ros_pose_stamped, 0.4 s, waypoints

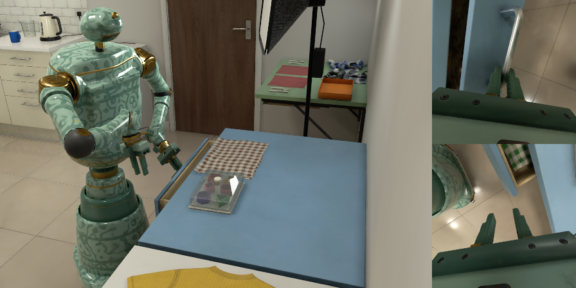R 329 -110 856, 24 -2 -97, 97 -5 24, 34. L 282 207 696, 75 -10 -66, -66 -16 -73, 12. Base. Camera 1313 -1175 1638, -47 77 -43, 86 51 -2
right_pose: {position: {x: 0.3287, y: -0.1103, z: 0.8564}, orientation: {x: 0.720, y: 0.684, z: 0.077, w: 0.091}}
right_gripper: {position: 0.0340}
left_pose: {position: {x: 0.2816, y: 0.2071, z: 0.6960}, orientation: {x: -0.679, y: 0.606, z: -0.343, w: 0.232}}
left_gripper: {position: 0.0119}
base: {forward: 0.0000, left: 0.0000, turn_left: 0.000}

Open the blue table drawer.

right_pose: {position: {x: 0.3278, y: -0.1106, z: 0.8568}, orientation: {x: 0.720, y: 0.684, z: 0.078, w: 0.091}}
left_pose: {position: {x: 0.1482, y: 0.1776, z: 0.6923}, orientation: {x: -0.716, y: 0.618, z: -0.288, w: 0.151}}
left_gripper: {position: 0.0090}
base: {forward: 0.0002, left: -0.0001, turn_left: -0.001}
